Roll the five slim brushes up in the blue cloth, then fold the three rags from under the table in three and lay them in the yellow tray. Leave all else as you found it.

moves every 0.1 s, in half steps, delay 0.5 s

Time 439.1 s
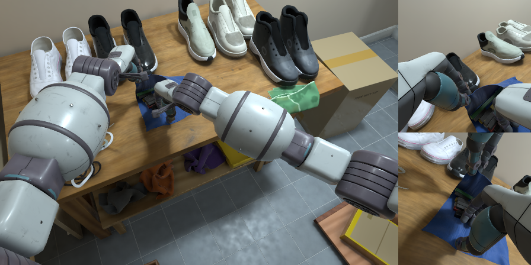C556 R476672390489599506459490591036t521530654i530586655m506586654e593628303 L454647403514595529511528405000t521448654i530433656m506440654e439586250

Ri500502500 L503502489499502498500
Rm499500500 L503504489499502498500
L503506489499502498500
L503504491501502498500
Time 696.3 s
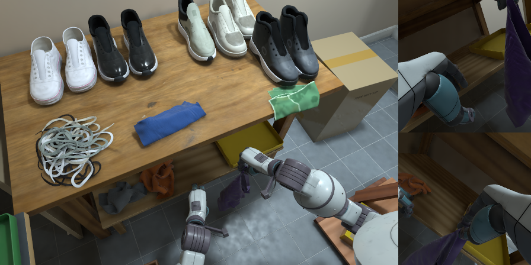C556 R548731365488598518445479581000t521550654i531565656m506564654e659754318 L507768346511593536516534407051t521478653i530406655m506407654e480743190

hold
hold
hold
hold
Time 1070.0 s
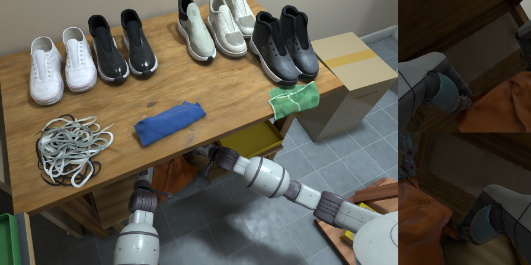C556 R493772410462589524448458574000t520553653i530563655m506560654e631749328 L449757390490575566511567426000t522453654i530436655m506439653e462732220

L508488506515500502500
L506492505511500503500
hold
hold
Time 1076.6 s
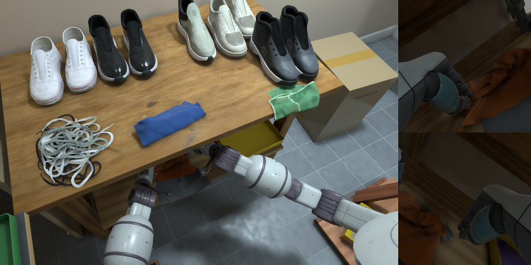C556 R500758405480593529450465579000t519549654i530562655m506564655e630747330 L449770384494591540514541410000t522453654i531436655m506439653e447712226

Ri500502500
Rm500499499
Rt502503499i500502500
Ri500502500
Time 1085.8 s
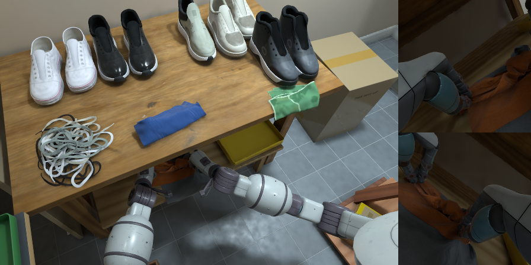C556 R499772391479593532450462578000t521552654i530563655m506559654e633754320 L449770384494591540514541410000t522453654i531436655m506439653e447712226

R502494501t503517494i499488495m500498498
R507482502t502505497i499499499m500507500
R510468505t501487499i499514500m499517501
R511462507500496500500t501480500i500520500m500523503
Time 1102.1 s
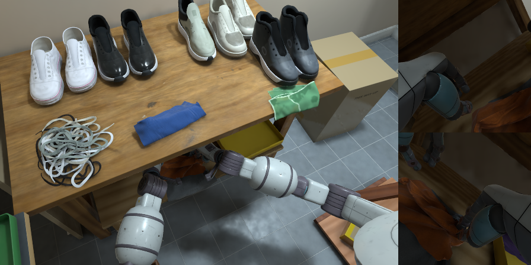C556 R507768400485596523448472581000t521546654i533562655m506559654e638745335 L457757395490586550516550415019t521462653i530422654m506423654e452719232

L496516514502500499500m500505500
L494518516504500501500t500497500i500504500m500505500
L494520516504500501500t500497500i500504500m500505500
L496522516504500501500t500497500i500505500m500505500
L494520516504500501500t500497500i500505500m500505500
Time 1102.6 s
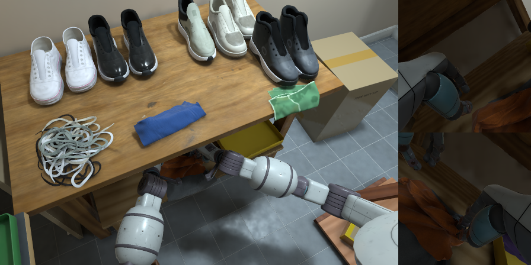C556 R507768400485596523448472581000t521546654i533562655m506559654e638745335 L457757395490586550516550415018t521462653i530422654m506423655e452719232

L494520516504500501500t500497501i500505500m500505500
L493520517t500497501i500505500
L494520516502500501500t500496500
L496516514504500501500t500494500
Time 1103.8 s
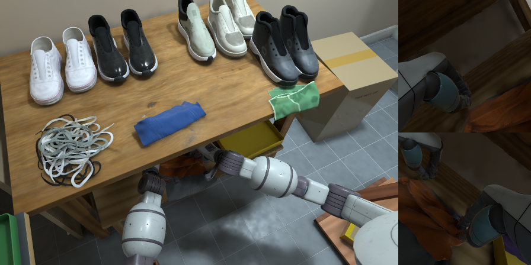C556 R507768400485596523448472581000t521546654i533562655m506559654e638745335 L453768404490583555515556419000t522450653i530435655m506437654e460727239

L498506501t503475489i499518492m501509495
Lt503475490i499518492m501508496
L500502500
hold
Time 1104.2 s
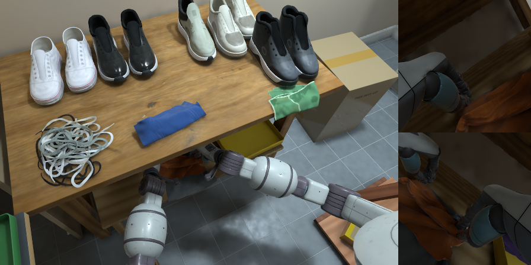C556 R507768400485596523448472581000t521546654i533562655m506559654e638745335 L453772405490583555515556419000t521450653i530436655m506437654e461728240

Lt503477490
hold
hold
L493502498
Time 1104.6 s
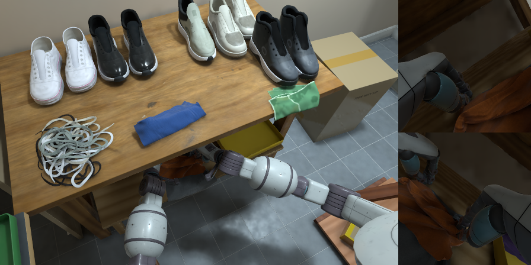C556 R507768400485596523448472581000t521546654i533562655m506559654e638745335 L453773405490583555515556419000t521447652i531437655m506441653e462729240

L486502496
L484500494
L484500494
L484502494
L484502494
L484502494
L484502494
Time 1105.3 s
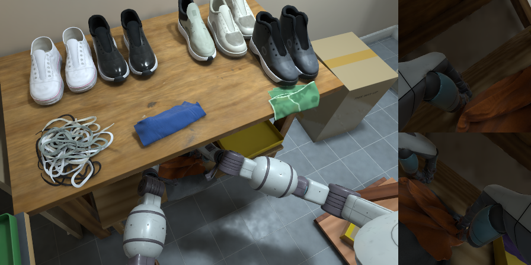C556 R507768400485596523448472581000t521546654i533562655m506559654e638745335 L452773404490583555515556419000t521447652i531437655m506441653e461728240

L484502494
L482502495
L482502495
L484502494
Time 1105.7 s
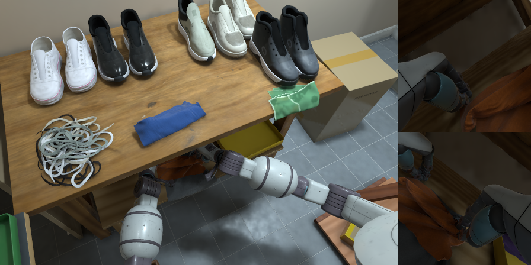C556 R507768400485596523448472581000t521546654i533562655m506559654e638745335 L448773403490583555515556419000t521447652i531437655m506441653e460727239

L486502496
L486502496t501495498i499504498m500497500
L491502497t500498499i499502499m500496501
Lt500500499i499502499
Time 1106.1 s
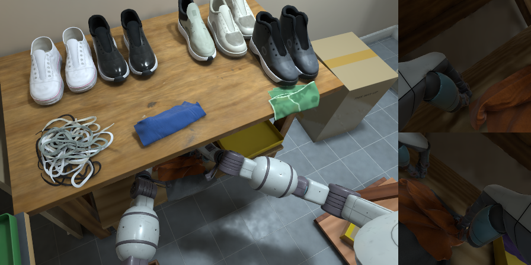C556 R507768400485596523448472581000t521546654i533562655m506559654e638745335 L444773402490583555515556419000t521447652i531437655m506441653e457724238

L498502501t500501499i500502499m500498500
Li500502499
L500500500
L501492498
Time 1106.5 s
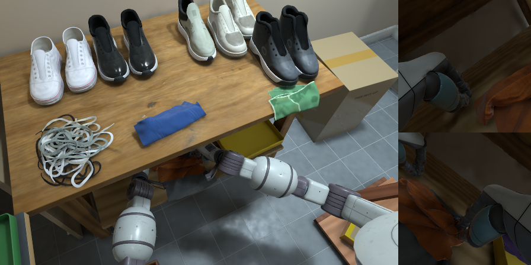C556 R507768400485596523448472581000t521546654i533562655m506559654e638745335 L442773401490583555515556419000t521447652i531435655m506438654e456723237

L503480495
L504466493t500499500m500501500
L507462489498500501500
L506476492
Le491490497
L500500500
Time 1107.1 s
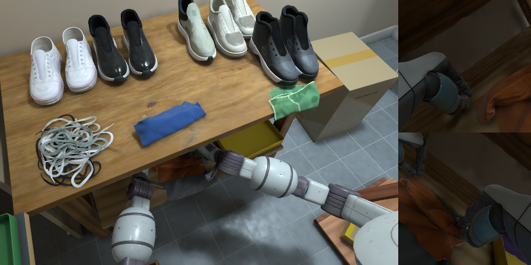C556 R507768400485596523448472581000t521546654i533562655m506559654e638745335 L441772401490583555515556418000t521449652i531435655m506436654e456723237

hold
hold
L509492487491500498500m500499500
L519486471482500497500t500503500i500497500m500495500
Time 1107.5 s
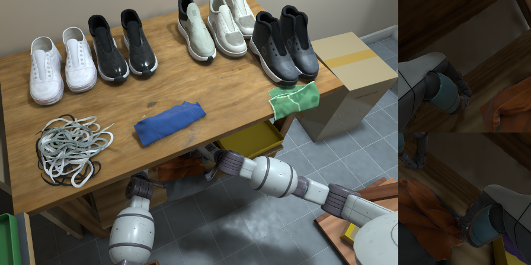C556 R507768400485596523448472581000t521546654i533562655m506559654e638745335 L442766399489583554515555418000t521450652i531435655m506437654e453720234

L521480465478502496500t500511501i500488501m500489501
L523486464477502494500t500516501i500482501m500484500
L523488466477502494500t501514501i499486500m500486500
L525492465477502494500m500491500
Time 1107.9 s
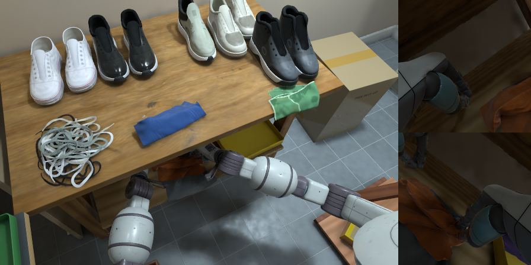C556 R507768400485596523448472581000t521546654i533562655m506559654e638745335 L443766398490584554515555418000t521450652i531435655m506437654e452718234

L526494469475502495500t501503500
L525500472474502495500e481460512
L528502475471502494500
L528504475471502494500
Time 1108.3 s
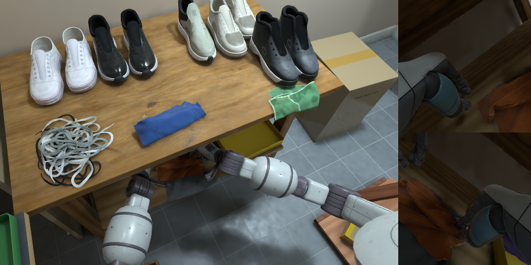C556 R507768400485596523448472581000t521546654i533562655m506559654e638745335 L447763392492590542516543411013t520459653i531425655m506427654e446710232

L528504475474502495500
L528504475474502495500
L529504477473500493500
L527506477474500495500
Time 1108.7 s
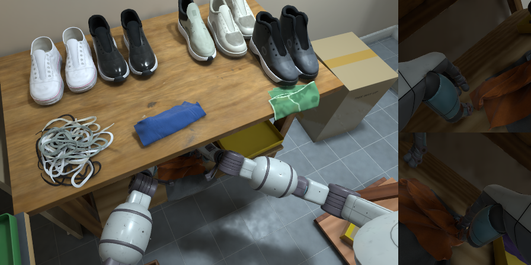C556 R507768400485596523448472581000t521546654i533562655m506559654e638745335 L452762384495596526516527405028t521466653i530417655m506418654e442702232

L521504481478500496500
L515504487484502496500
L508510498491502498500
L503518503
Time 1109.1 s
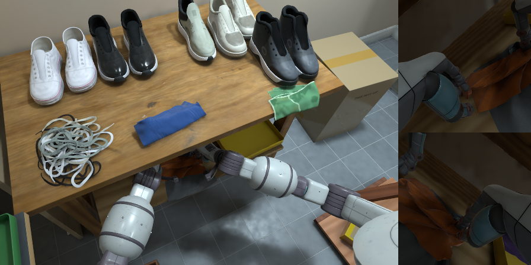C556 R507768400485596523448472581000t521546654i533562655m506559654e638745335 L458764377498600507515507401028t522466653i530417655m506418654e440697236

L503520503
L501518504
L501518504e502502506
L501518504
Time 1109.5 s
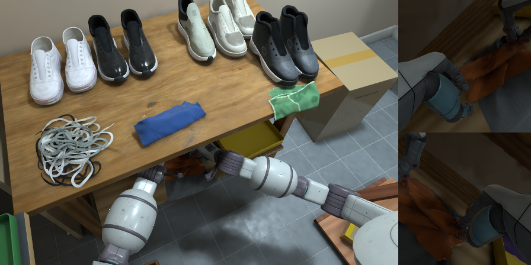C556 R507768400485596523448472581000t521546654i533562655m506559654e638745335 L463765373501600491515491401028t522466653i530417655m506418654e440696240

L501510504
hold
hold
hold
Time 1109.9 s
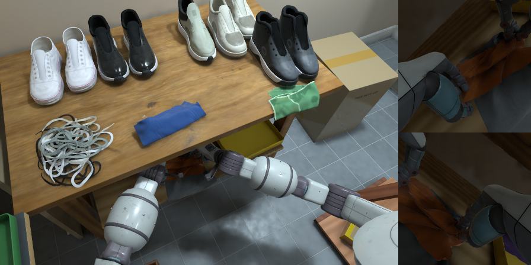C556 R507768400485596523448472581000t521546654i533562655m506559654e638745335 L464768373501599490514490402028t522466653i530417655m506418654e441698242

L500504500
L500506500
L500508500
L500506500
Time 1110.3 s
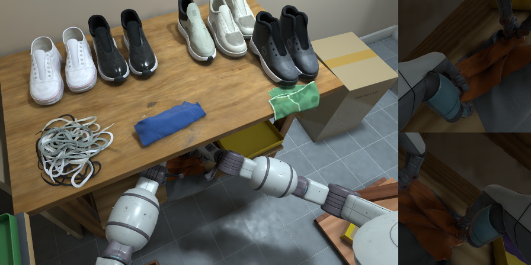C556 R507768400485596523448472581000t521546654i533562655m506559654e638745335 L464771374501599490515490402028t522466653i530417655m506418654e442698242

L500504500
hold
hold
hold
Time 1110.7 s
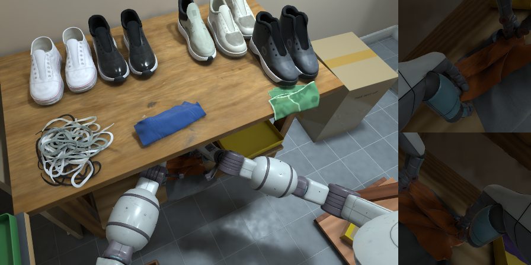C556 R507768400485596523448472581000t521546654i533562655m506559654e638745335 L464772374501599490515490402028t522466653i530417655m506418654e442699242

L499502498
L504502493
L508502485
L509502483i500501499
L509502483
L509502483i500501500
L509500481
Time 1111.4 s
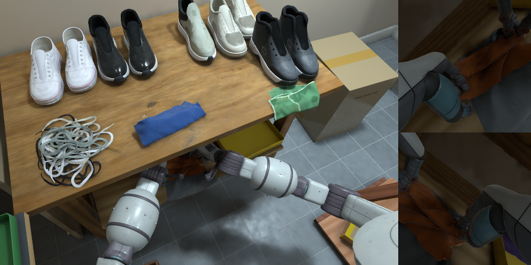C556 R507768400485596523448472581000t521546654i533562655m506559654e638745335 L464772374501599490514490402028t522466653i530418655m506418654e442699242

L507500481
L509502483
L510502484
L509502483
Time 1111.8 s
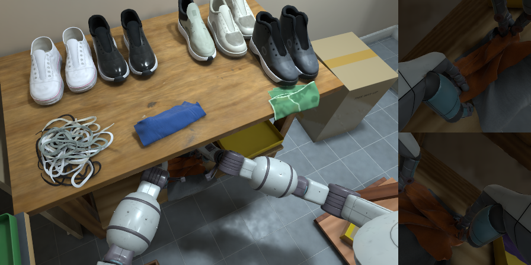C556 R507768400485596523448472581000t521546654i533562655m506559654e638745335 L466773370501599490514490402028t521467653i530418654m506418654e441699239

L509502481i499500500
L507502483
L505502490i500499500
hold
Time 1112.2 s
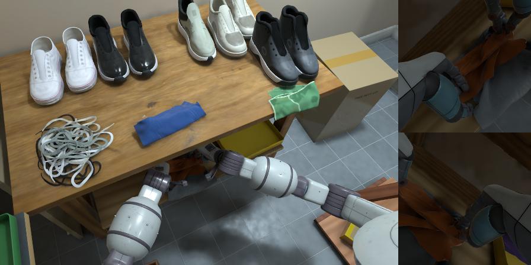C556 R507768400485596523448472581000t521546654i533562655m506559654e638745335 L468772366501600490515490402028t521467653i530418655m506418654e441699236

hold
hold
hold
hold
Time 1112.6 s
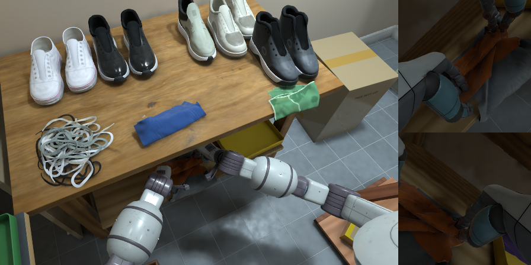C556 R507768400485596523448472581000t521546654i533562655m506559654e638745335 L469772363501600490515490402028t521467653i529418654m506418654e440698233

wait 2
Ri496482492m501493496
Rt502520493i497489495m500498498
Rt501505498i498503499m500509500
Rt501494500i499512500m500515501
Rt501491500i498516501m500515501 Li501500501
Rt501490500i499512499m500511500
Rt500496500i500505499m500504500
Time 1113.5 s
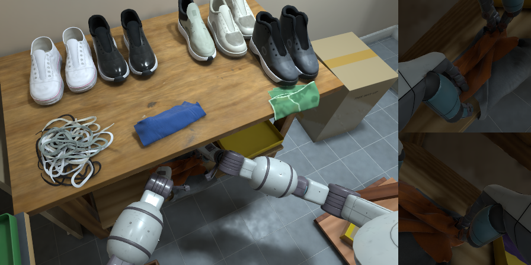C556 R507768400485596523448472581000t521546653i531562655m506559654e638745335 L470773362501599490515490402028t521467653i530418654m506418654e440698233

Ri500499499
Rm500499500
R500498500t500501500 Li500499500
R500496500t500504500
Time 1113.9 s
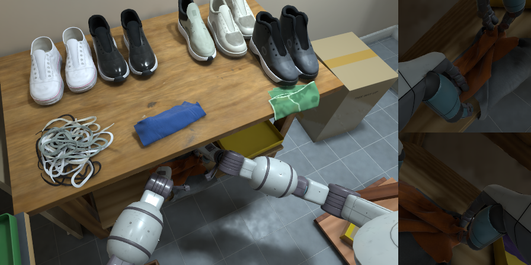C556 R507768400485596523448472581014t522541653i530576655m506575655e638745335 L470772362501599490515490402028t521467653i530418655m506418654e440698233

R500494500t500508498i500497499m500498499
R500490500t501511497i500494498m500496499
R498482501t500497501i500500501m500500501
R498476501i500502501m500501501 Li499499499
R499470502
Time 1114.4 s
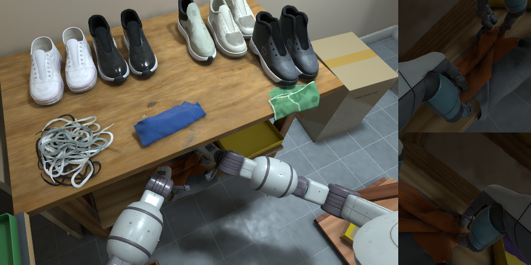C556 R507767400485596523448472581016t522540653i530577654m506577654e638745335 L470772362501600490515490402028t521467653i530418655m506418654e440698233

R499468504m500501500 Li499499500
R499478502t500499500e499490511
hold
hold
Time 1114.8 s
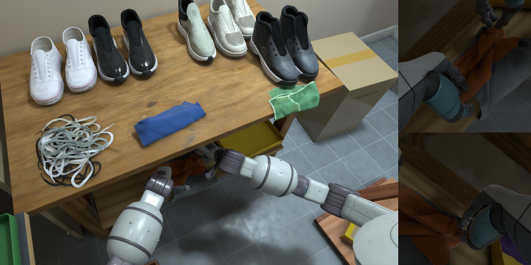C556 R507764400485596523448472581010t522545652i530575654m506575654e638745335 L470772362501599490515490402028t521467653i530418655m506418654e440698233

Li501499500
Rt500503500i500499500m500498500
R492498502501496502500t500506500i500496500m500495500
R484496503503490503500m500495500
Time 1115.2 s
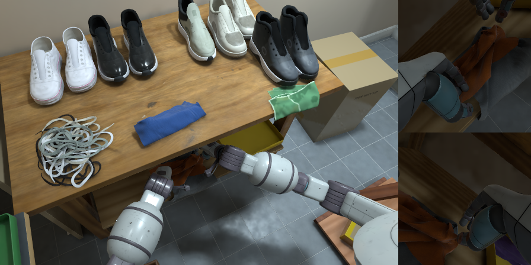C556 R507759401485596523448472581016t522540653i530576654m506576655e637743337 L470772362501599490514490402028t521467653i529418654m506418654e440698233

R475496506506484505500t500505500i500496500m500495500 Li500499501
R468496505506480507500t500505500i500496500m500495500
R466496506507478508500t500505500i500496500m500495500
R466496506509476508500t500505500i500495500m500495500
R466498506507476508500i500495500
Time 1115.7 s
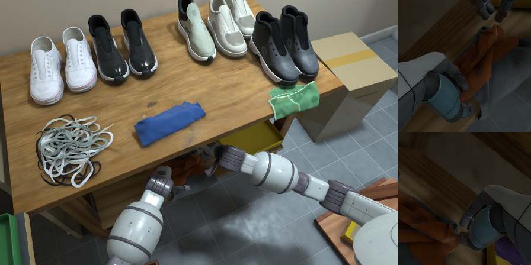C556 R505759401484596524446471579010t522543653i530574654m506573655e637742338 L470773362501599490515490402028t521467653i530418654m506418654e440698233

R466498504507478508500t500504499i500499499m500499499
R463500501506480507500t500509497i500495498m500497499
R462504499504482507500t501511496i500494497m500496498e491482517
R461506495502484508500t500505498i500496499m500498499
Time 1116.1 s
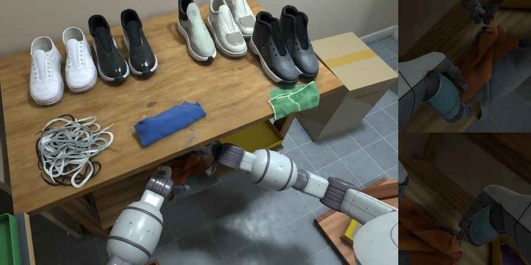C556 R499758402477594525438466571000t522549654i530570655m506568655e637741340 L470772363501599490515490402028t521467653i530418655m506418654e440698233

R460510493502484506500t500502499i500497499m501500500
R460510493502484506500
R460510493502486506500
R462512492502486506500
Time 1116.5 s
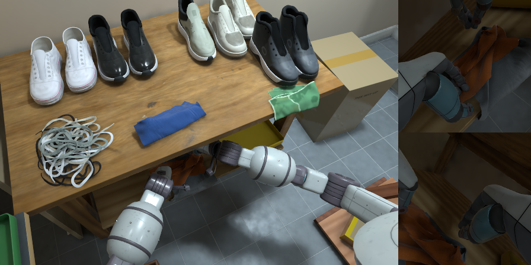C556 R492758403469591526429460558000t522552653i530567654m506564654e637738344 L470772363501599490515490402028t521467653i530418655m506418654e440698233

R460510493504486505500m499500500
R461510495504486505500
R462510492502486506500
R471508494501488504500
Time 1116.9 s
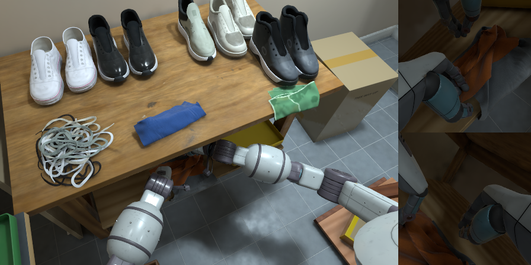C556 R483759402463590524425455548000t521552653i530567654m506563654e633734347 L470772363501599490515490402028t521467653i530418655m506418654e440698233

R480504496501492502500 Li500498500
R489502499
hold
hold
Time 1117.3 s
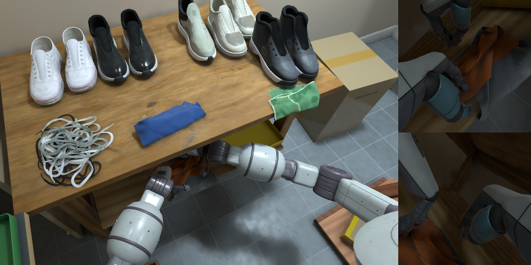C556 R474761401457588522422452540000t521552653i530567654m506564654e628731348 L470772363501599490515490402028t521467653i530418655m506418654e440698233

hold
R501514498i500498500
R503524495
R503530495 Li500499500
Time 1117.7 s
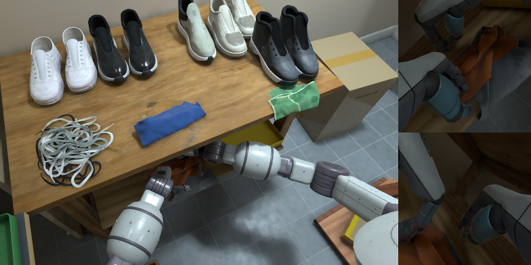C556 R469762400454587520421450535000t521552653i530567654m505564654e625728351 L470772363501599490515490402028t521467653i530418655m506418654e440698233

R501526498
R503528497
R503528495
R501522498
R500512500
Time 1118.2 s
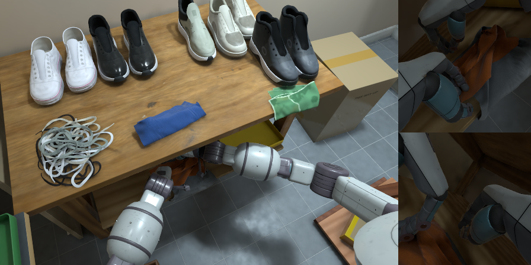C556 R470765399454587520421450535000t521552653i530567655m505564654e625730349 L470772363501599490515490402028t521467653i530418654m506418654e440698233

R500508500t501508498i499495498m501498499 Li500499501
R499508498t502517494i499489495m501495498
R500506500t503525489i499483492m501492496
Rt503524490i499483493
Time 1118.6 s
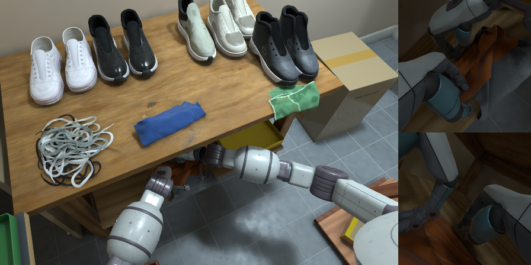C556 R470771398454587520421450535000t521552653i530567655m505564654e625732347 L470773363501599490515490402028t521467653i530418654m506418654e440698233

hold
hold
Ri500483493
hold
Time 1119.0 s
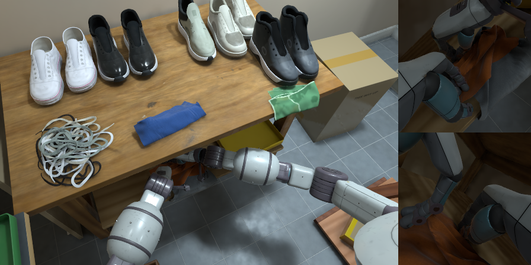C556 R470772398454587520421450535000t521554652i530567655m506563654e625732347 L470772362501599490515490402028t521467653i530418655m506418654e440698233

R497502503
R494502508
R493502511
R493502511
R493502511
R493502511
